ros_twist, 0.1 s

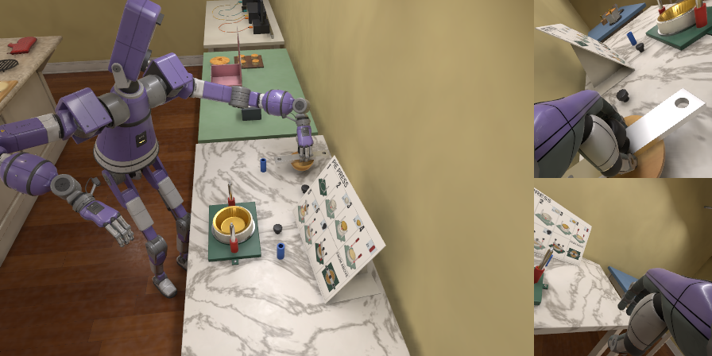R 453 -356 1069, 42 6 -91, 90 12 42, 40, tips 15 20 124, 21 74 126, 4 74 125, -13 74 121. L 542 468 923, 0 0 -100, -75 66 0, 34, tips 16 -22 124, 21 -71 125, 4 -71 125, -13 -71 122. Base. Camera 1238 -618 1920, -48 58 -66, 77 63 -1

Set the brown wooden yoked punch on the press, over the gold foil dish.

right_twist: {linear: {x: 0.000, y: 0.000, z: 0.000}, angular: {x: 0.00, y: 0.00, z: 0.00}}
right_gripper: {position: 0.040}
right_thumb: {thumb_x: 0.000, thumb_y: 0.000, thumb_z: 0.000}
right_index: {index_x: 0.000, index_y: 0.000, index_z: 0.000}
right_middle: {middle_x: 0.000, middle_y: 0.000, middle_z: 0.000}
right_ring: {ring_x: 0.000, ring_y: 0.000, ring_z: 0.000}
left_twist: {linear: {x: -0.047, y: -0.128, z: 0.114}, angular: {x: 0.01, y: 0.06, z: 0.31}}
left_gripper: {position: 0.019}
left_thumb: {thumb_x: 0.000, thumb_y: 0.000, thumb_z: 0.000}
left_index: {index_x: 0.000, index_y: 0.000, index_z: 0.000}
left_middle: {middle_x: 0.000, middle_y: 0.000, middle_z: 0.000}
left_ring: {ring_x: 0.000, ring_y: 0.000, ring_z: 0.000}
cmd_vel: {linear: {x: 0.000, y: 0.000}, angular: {z: 0.00}}
